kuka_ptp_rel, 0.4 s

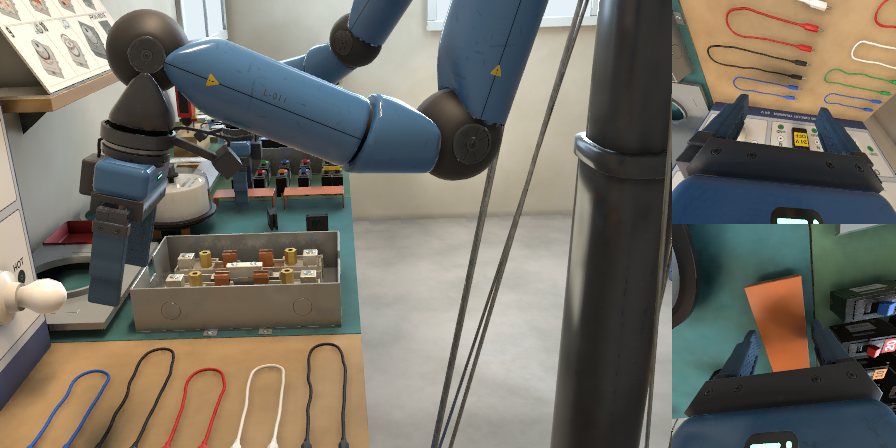R joints 33 29 47 0 -76 148, 509 -492 36, 0 0 -100, -1 -100 0, 72. L joints 11 10 106 0 -101 -11, 526 305 203, 24 5 -97, -1 100 5, 94. Torso joints 845. Base. Camera 303 926 475, 0 -94 -35, -100 1 -3

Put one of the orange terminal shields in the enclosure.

R: PTP_REL {A1 -0.02, A2 0.23, A3 -0.46, A4 0.00, A5 0.22, A6 0.03}
R: GRIP(66.2)
